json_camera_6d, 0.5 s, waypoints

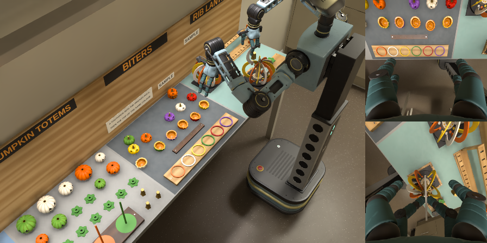R 371 -408 2008, 1 66 75, -37 -70 62, 87, tips 19 -52 131, 19 51 131, -19 8 130, -19 -9 129. L 137 -173 1713, 2 66 75, 64 -58 49, 112, tips 19 66 131, 19 -66 131, -19 -66 131, -19 66 131. Base. Camera 1514, -2 -66 -75
{"right": {"position": [0.371, -0.408, 2.008], "rotation": [-0.930, 0.283, -0.234, -0.367, -0.698, 0.615], "gripper": 0.087, "thumb": [0.019, -0.052, 0.131], "index": [0.019, 0.051, 0.131], "middle": [-0.019, 0.008, 0.130], "ring": [-0.019, -0.009, 0.129]}, "left": {"position": [0.137, -0.173, 1.713], "rotation": [-0.764, -0.477, 0.434, 0.645, -0.583, 0.494], "gripper": 0.112, "thumb": [0.019, 0.066, 0.131], "index": [0.019, -0.066, 0.131], "middle": [-0.019, -0.066, 0.131], "ring": [-0.019, 0.066, 0.131]}, "base": [0.000, 0.000, 0.000]}

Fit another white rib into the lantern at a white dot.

{"right": {"position": [0.373, -0.335, 2.087], "rotation": [-0.933, 0.272, -0.234, -0.359, -0.698, 0.619], "gripper": 0.087, "thumb": [0.019, -0.052, 0.131], "index": [0.019, 0.051, 0.131], "middle": [-0.019, 0.002, 0.127], "ring": [-0.019, -0.003, 0.127]}, "left": {"position": [0.137, -0.172, 1.713], "rotation": [-0.764, -0.477, 0.434, 0.645, -0.583, 0.494], "gripper": 0.112, "thumb": [0.019, 0.066, 0.131], "index": [0.019, -0.066, 0.131], "middle": [-0.019, -0.066, 0.131], "ring": [-0.019, 0.066, 0.131]}, "base": [0.000, 0.000, 0.000]}
